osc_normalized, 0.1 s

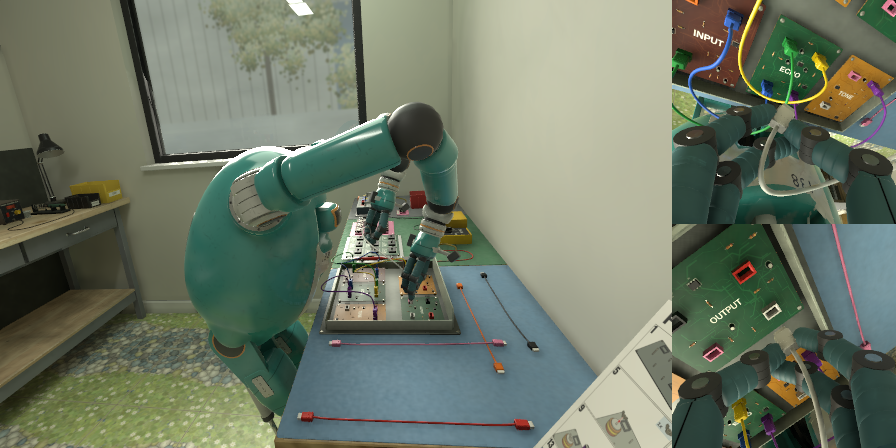R 362 -117 77, -35 -21 -91, -42 -84 35, 0, tips 0 -7 144, 12 15 148, -12 -4 141. L 268 47 154, -34 -26 -90, 42 -90 10, 0, tips 0 8 143, 12 -14 147, -12 6 142. Base. Camera 305 -937 501, -13 95 -28, 99 11 -8

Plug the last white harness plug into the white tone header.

[0.000, 0.000, 0.000, 0.000, 0.000, 0.000, 1.00, 0.000, 0.000, 0.000, 0.000, 0.000, 0.000, 0.000, 0.000, 0.000, -0.003, 0.001, -0.011, -0.001, -0.002, -0.014, 1.00, 0.000, 0.000, 0.000, 0.000, 0.000, 0.000, 0.000, 0.000, 0.000, 0.000, 0.000, 0.000]
